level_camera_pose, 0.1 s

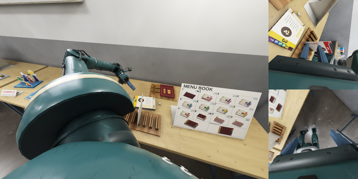R 390 145 -61, 0 100 0, 52 0 -86, 110. L -6 421 511, 67 53 -53, 4 -73 -68, 27. Base. Head 59 40. Camera 602, 0 64 76, 100 0 0
R597536235500600500552500414110 L499605378567553447504427432027 B500500500 E500500

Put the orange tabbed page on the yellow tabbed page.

L499594371551556435468442425027
